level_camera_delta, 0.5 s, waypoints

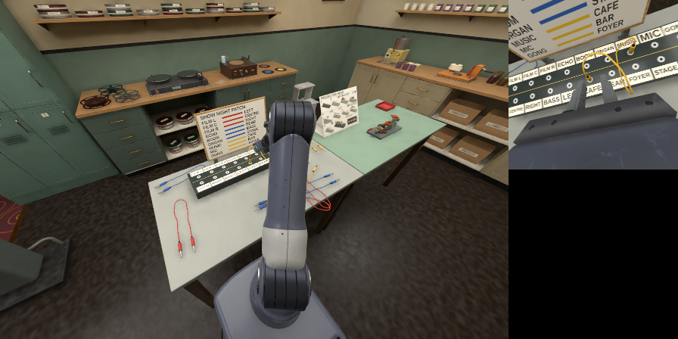R 24 575 734, -32 75 57, 86 -1 50, 29. Base. Head -31 45. Camera 762, 0 71 71, 100 0 0

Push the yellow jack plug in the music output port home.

R574495583499508500500 B500500500
